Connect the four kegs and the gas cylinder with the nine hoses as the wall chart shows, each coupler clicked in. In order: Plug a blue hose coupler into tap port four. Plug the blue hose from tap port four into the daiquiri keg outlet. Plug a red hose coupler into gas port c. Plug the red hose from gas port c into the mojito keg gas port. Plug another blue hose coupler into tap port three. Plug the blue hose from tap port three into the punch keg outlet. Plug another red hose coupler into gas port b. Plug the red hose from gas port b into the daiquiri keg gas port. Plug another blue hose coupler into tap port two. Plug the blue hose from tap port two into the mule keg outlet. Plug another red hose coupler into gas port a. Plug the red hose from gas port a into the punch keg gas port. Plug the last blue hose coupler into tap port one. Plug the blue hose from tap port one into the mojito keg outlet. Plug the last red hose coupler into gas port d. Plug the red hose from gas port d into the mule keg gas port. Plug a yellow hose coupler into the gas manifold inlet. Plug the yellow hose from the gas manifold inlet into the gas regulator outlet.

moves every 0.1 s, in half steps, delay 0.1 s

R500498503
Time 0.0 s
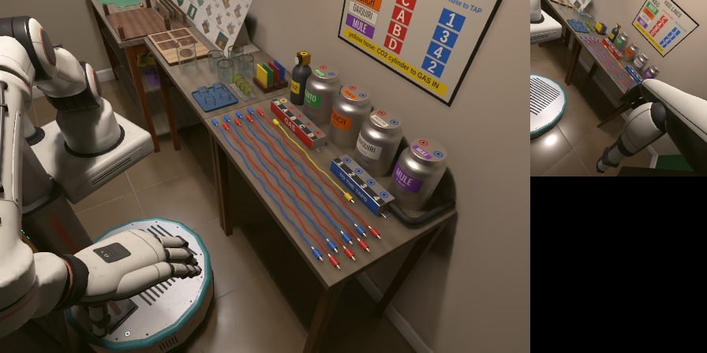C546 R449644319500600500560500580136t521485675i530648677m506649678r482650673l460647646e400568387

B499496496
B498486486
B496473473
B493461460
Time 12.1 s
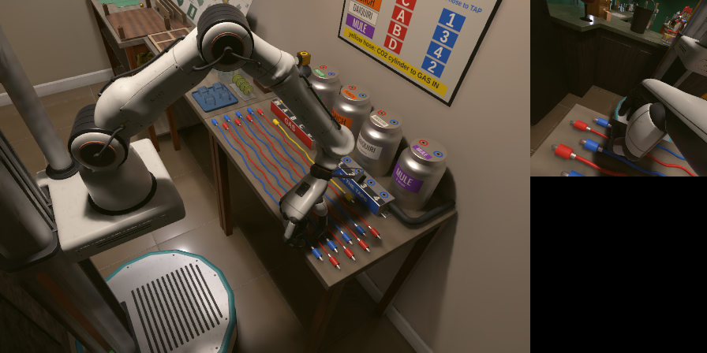C546 R537708387520594472414504449013t524542655i524591656m509562605r486557594l470555585e483572413

R502502490504500492500
R505500491504500492500
R502500490505500493500
R502500490505500493500
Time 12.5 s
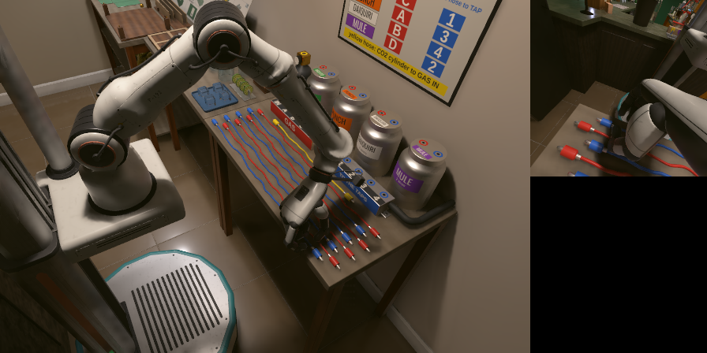C546 R539709385525593475414510450013t524542655i524591656m509562605r486557594l470555585e481570411

R504500489504500492500
R504500489504500492500
R502502490505500493500
R504502492505500493500
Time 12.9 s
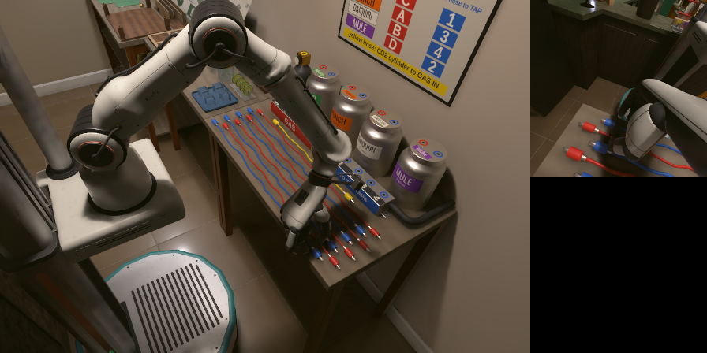C546 R540709383530593478415516450013t524542655i524591656m509562605r486557594l470555585e480568409

R504502492503500495500
R502506493
R501508494
R501508494
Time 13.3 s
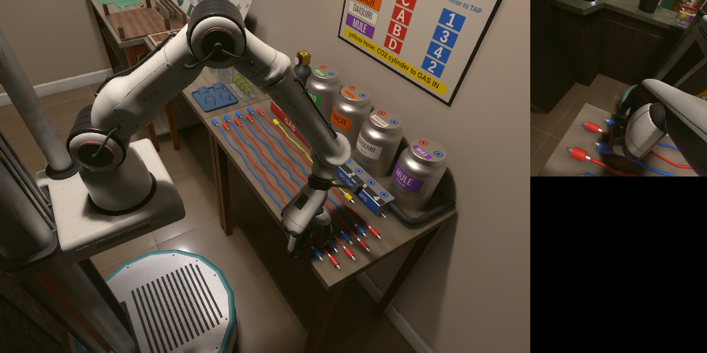C546 R541711381532592479415518450013t524542655i524591656m509562605r486557594l470555585e481569408

R499508496
R497510500
R498510501
R498510501
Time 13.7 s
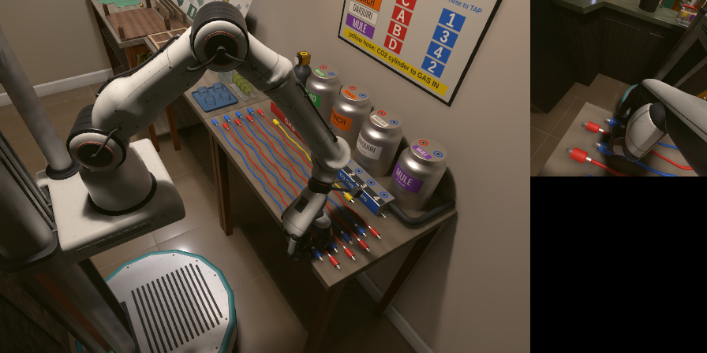C546 R541713381532592479415518450013t524542655i524591656m509562605r486557594l470555585e482570408

R497508500
R497508500
R499512498
R500496500
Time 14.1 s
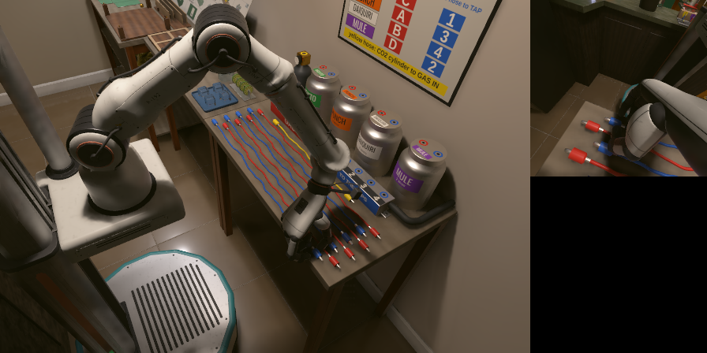C546 R541715381532592479415518450012t524542655i525589654m509562605r486557594l470555585e483571408

Ri499502503
hold
hold
hold
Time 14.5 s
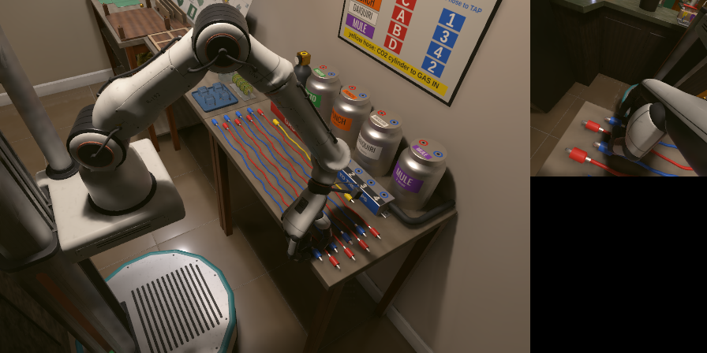C546 R541714381532592479415518450013t524542655i525591657m509562605r486557594l470555585e482571408

hold
R497496500496500508500
R497492500490500516500
R497490500486500521500
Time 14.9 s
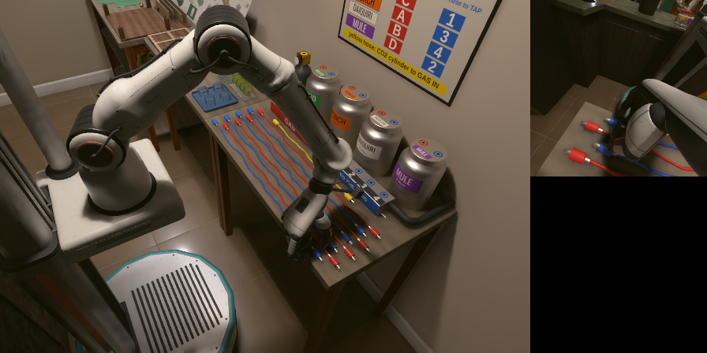C546 R541713381527593476414512450013t524542655i524591657m509562605r486557594l470555585e484573409

R496490498488502520500i500500499
R488494494492508512500
R480500491495512504500
R477508490498512501500
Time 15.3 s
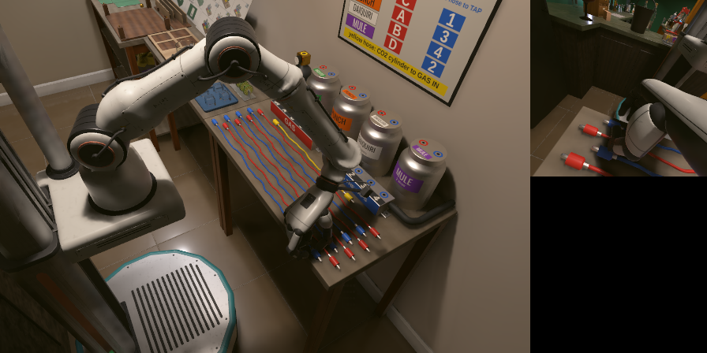C546 R538712380516594470411500454013t524542655i524591656m509562605r486557594l470555585e487577410

R484514493500508500500
R492512496
R496508498500502500500
hold
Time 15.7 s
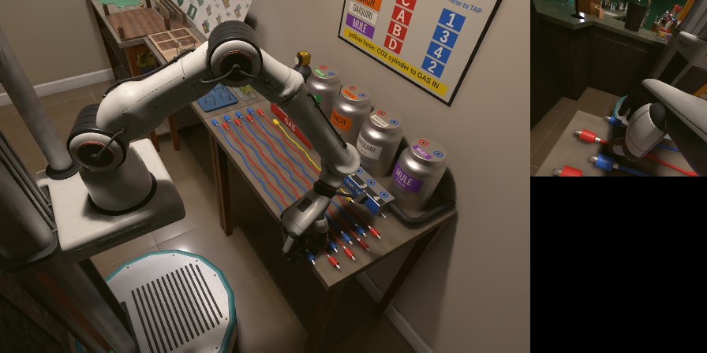C546 R536715379515594469410500457012t524543655i524591656m509562605r486557594l470555585e488579409

Rt501499500
hold
hold
hold
Rt500504500i501495500
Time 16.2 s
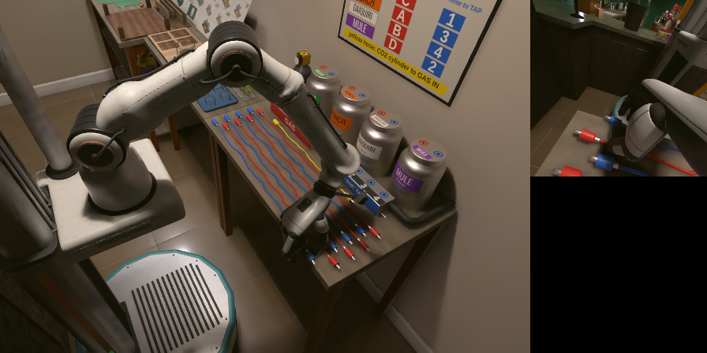C546 R536715379515594469410500457013t525542654i524591656m509562605r486557594l470555585e488579409

hold
Rt500504500
Rt500503500i500495500
Ri500495500
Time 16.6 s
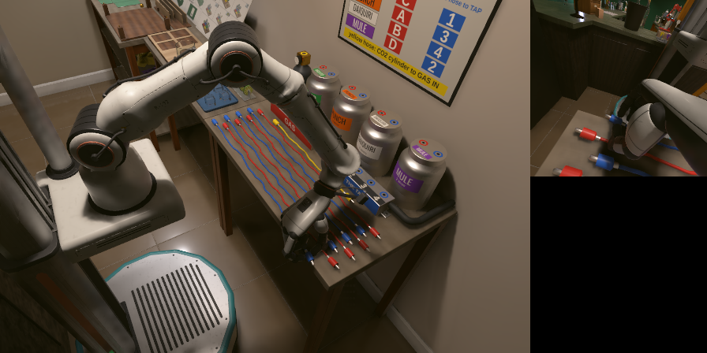C546 R536715379515594469410500457007t525546654i525586656m509562605r486557594l470555585e488579409

Rt499503500i500495500
Rt500503500i501495500
Rt500502500i501497499
Rt501509496i502490495m500500497r500500496l501501497
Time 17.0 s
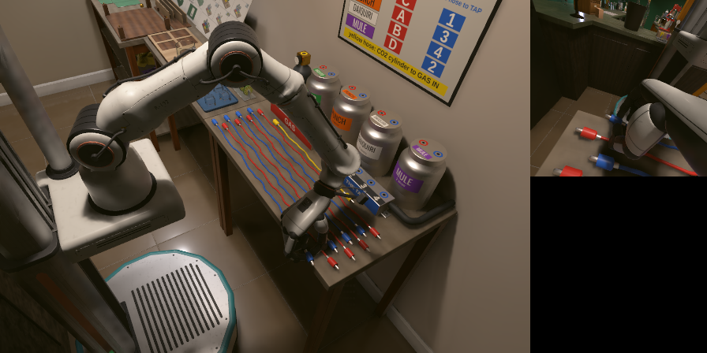C546 R536715379515594469410500457003t525547654i526582657m509561605r486557594l470555585e488579409

Rt502516493i503484491m500499495l501501496
Rt502518492i503483490r500500496
R497500500t501513495i502487493m500500495r500500496l501501496
Rt501509497i501491496m500500495r500500496
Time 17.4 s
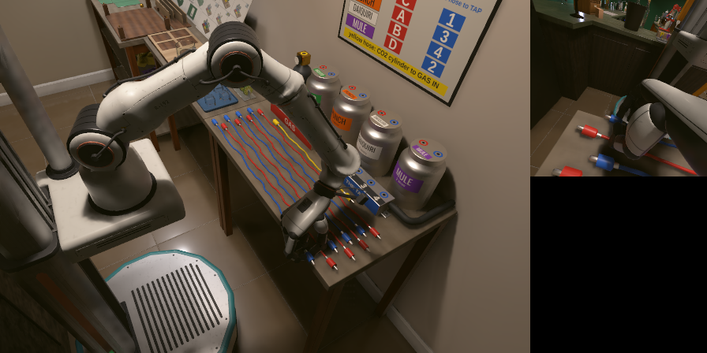C546 R536715379514594469410500457000t525549653i526580656m509561600r486557589l470557580e488579409

Ri501492496r500501496l501501497
R497498500t501510496i502490495m500500496r500501496l500501497
R497492500t501512496i502488494m500500496r500501496l500501497
R497486500m500500496r499501496l500501497
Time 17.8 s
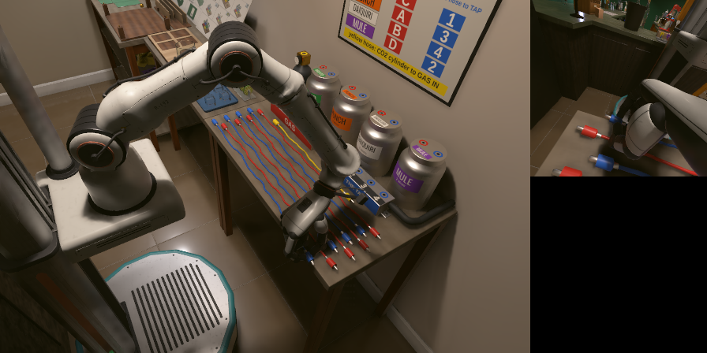C546 R536715379514594469410500457001t525549654i526581657m509561594r486558584l470558576e488579409

R500478500t500508497i501492496m500501496r499501496l500501497
R500470500t501508497l500501497
R500462500i502491496m500502498r500502498
R497468500m500502498l500500499
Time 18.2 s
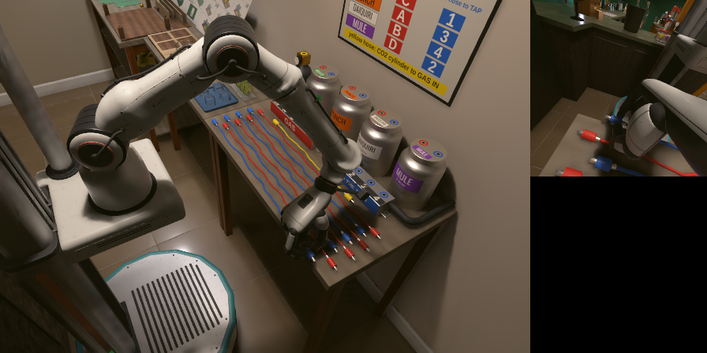C546 R536709379514594469410500457002t524549654i526581657m509562590r486559580l469559572e485575409

hold
R499496498t502510496i502489494
Rt501508497i501491495r499501499
Ri501491496
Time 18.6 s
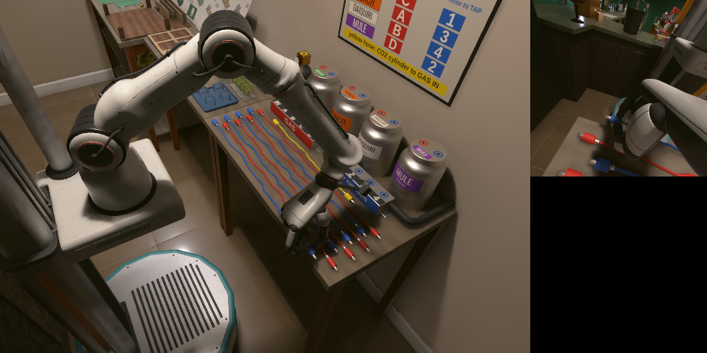C546 R536707379514594469410500457002t524549654i526581657m509564588r486561580l469559572e484574409

R497498500
hold
hold
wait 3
R503472503512512493500
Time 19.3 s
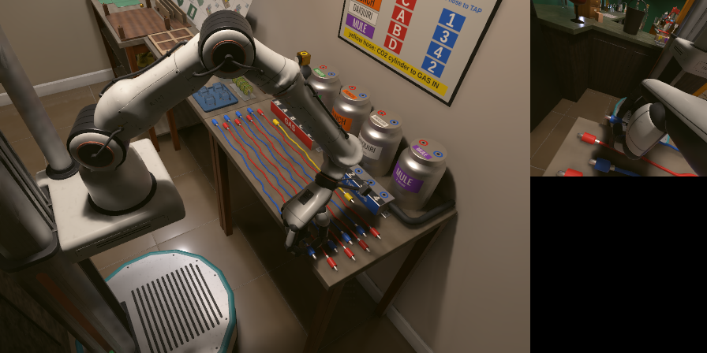C546 R536707379514594469410500457002t524549654i526581657m509564588r485561579l469559572e484574409

R505444506524526486500
R516426510536534481500t502510496i502489494
R527426514544538478500t502512495i503488493
R538432518548538477500t502514494i503486492
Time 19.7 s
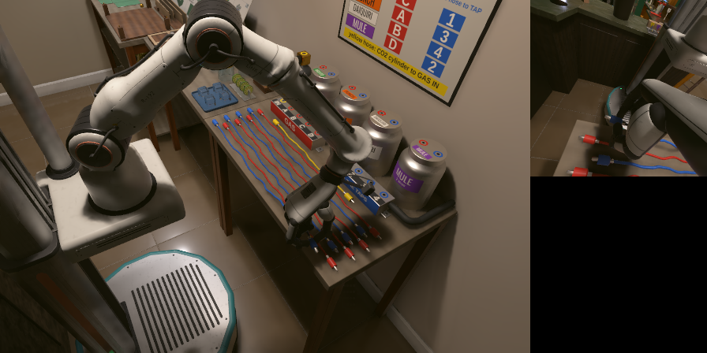C546 R539696381521596484404517477002t524549654i526581657m509564588r485561579l469559572e476563401

R540442521549536478500t502515494i503485492
R543450525548534477500t503517493i503483491
R546454525548534477500i503482490
R546460525546530478500
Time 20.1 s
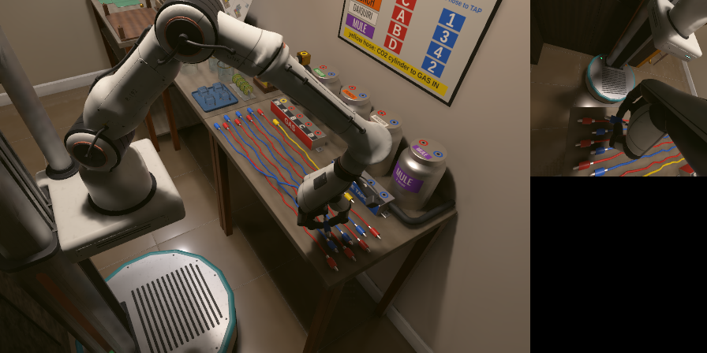C546 R549684388536593509407535513001t523550654i530580657m509564588r485561579l469559572e470557392

R546466525546528478500
R547470526546528478500
R545472528545528479500t505517492
R543474527542528479500
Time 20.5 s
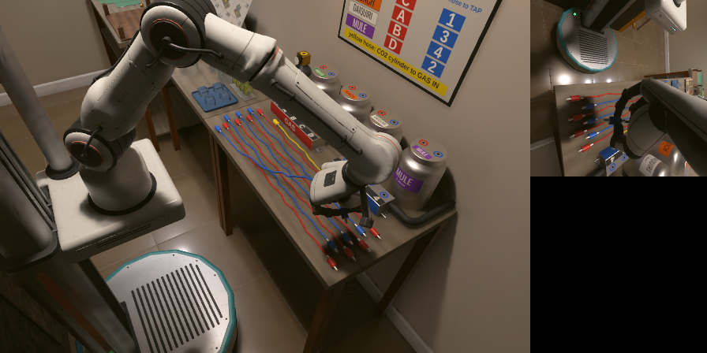C546 R560677394553581527419538544000t522550654i533579657m509564588r485561579l469559572e468557386

R544476529542528479500
R545480531541528480500t506517492
R545484533539528481500
R543488535536526484500
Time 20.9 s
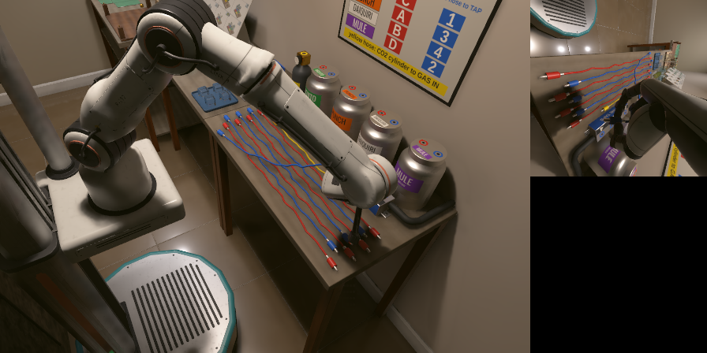C546 R571672401569564535436531570000t522550654i533579657m509564588r485561579l469559572e469559383

R546488538535528482500t507517492i496483489
R547492542533528484500
R545498543530526486500
R545502546528524487500t508518491i492483489
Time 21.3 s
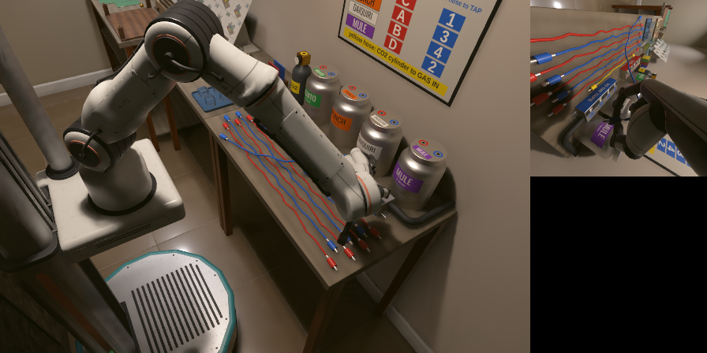C546 R583669410581548533454518587000t523550654i539577656m509564588r485561579l469559572e473562383

R547506549526524487500
R551510557524524488500
R550516560521524491500i503484492
R542518556515520490500
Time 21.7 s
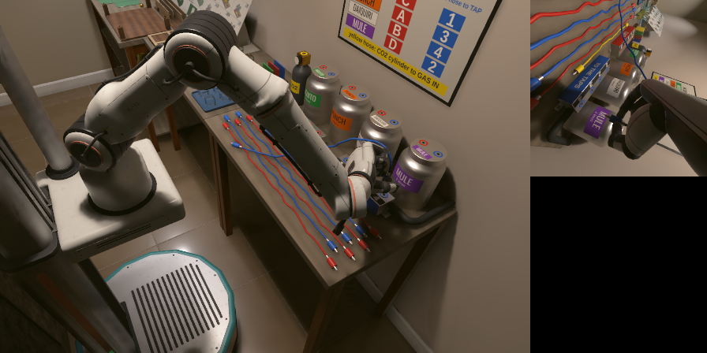C546 R595671420590536525472503596002t527549654i526580657m509564588r485561579l469559572e479568388

R533516548511514491500
R517508527506508495500t503518492i501483490
hold
R497498500
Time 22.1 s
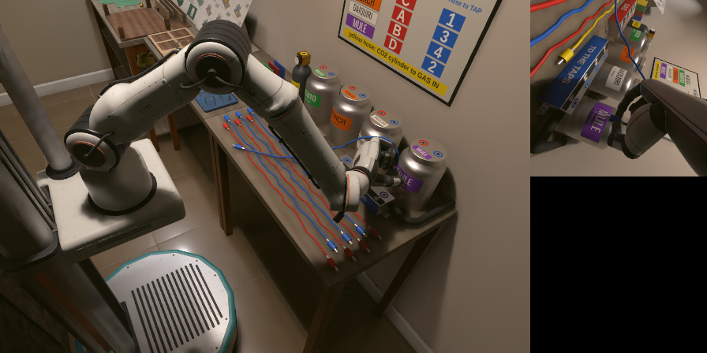C546 R601673428593531519480497598001t528550654i527581658m509564588r485561579l469559572e483571391

hold
Rt499518492i504482489
hold
R497498503
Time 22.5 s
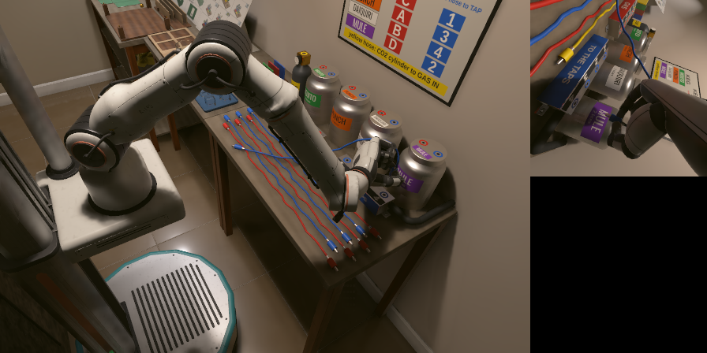C546 R601673428593531519480497598001t526550654i526581657m509564588r485561579l469559572e483571391

hold
hold
hold
hold
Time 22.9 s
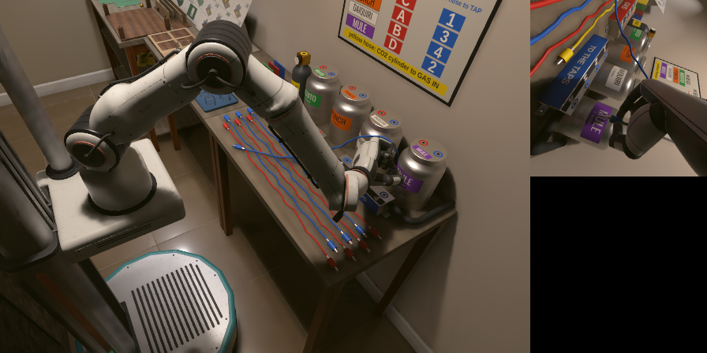C546 R601673428593531519480497598001t524550654i526581657m509564588r485561579l469559572e483571391

hold
hold
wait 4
R497502500
R496530501501500502500t502515494i503484491
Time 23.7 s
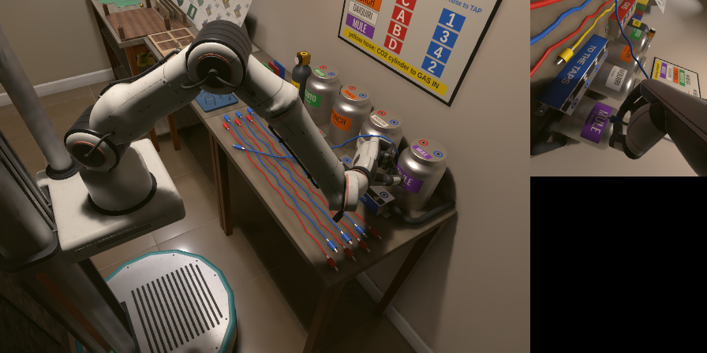C546 R601674428593531519480498598001t524550654i526581657m509564588r485561579l469559572e483572391

R498560501t502514495i503485492
R498578501500500503500t502513495i503486492
R498572501501500504500t501509497i502490495
R496550501
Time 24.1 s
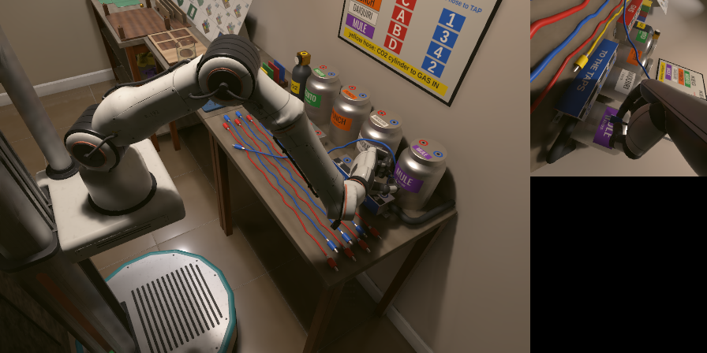C546 R601687429592533520480497598002t524549654i526581658m509564588r485561579l469559572e489581391

R497526500t502510496i502489494
R497512500t502511495i502488493
R497510500t502508497i502491495
R497510500t501505498i501494497
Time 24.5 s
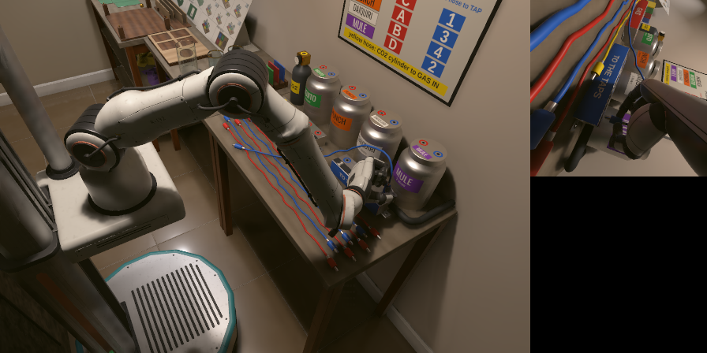C546 R601693429592534520480496598002t524549654i526581658m509564588r485561579l469559572e491585390

R497508500
R497506500
Rt502507497i501493496
Rt502508497i501492496
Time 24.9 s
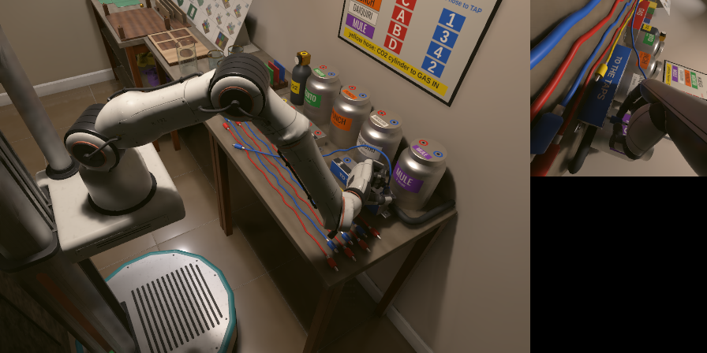C546 R601695429592534520480496598003t524549654i526581658m509564588r485561579l469559572e491585390

Ri501491495
Rt502511496i502488494m500500501
R497504500t503515494i503485492
R496506498i503484491
R496510498
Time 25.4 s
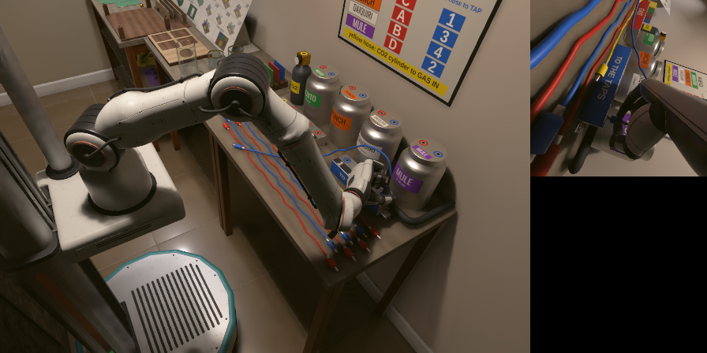C546 R601695429592534520480496598001t523550654i526581658m509564589r485561579l469559572e492586390

R497510497
R497512497
R496516498
R496520498
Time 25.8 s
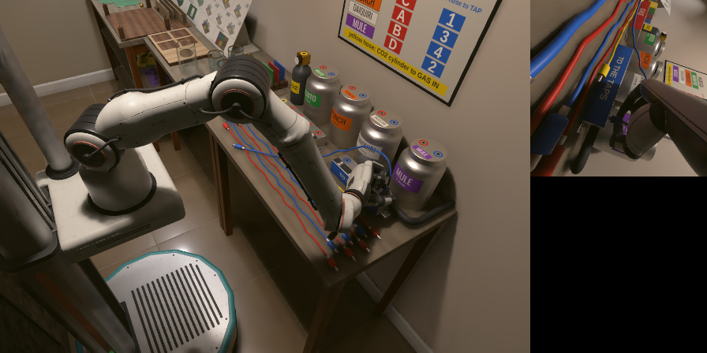C546 R601696428592533520480496598001t523550654i526581657m509564589r485561579l469559572e492587390

R496522495
R496524495
R496522495
hold
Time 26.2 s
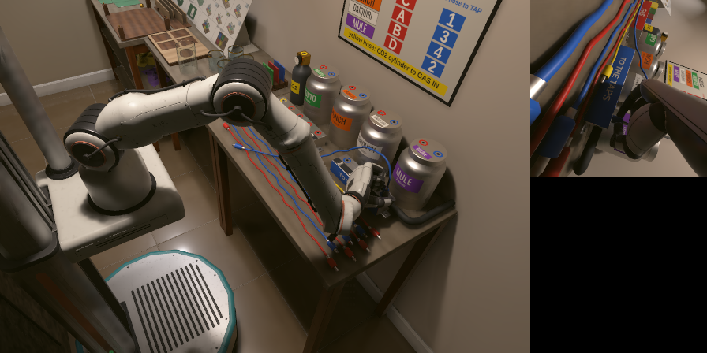C546 R601698428592533520480496598001t522550654i525582657m509564589r485561579l469559572e493588390

hold
hold
R497508500t503507497i502491496
R496498501t501500500i500499500
R493498501t500499500i500501500
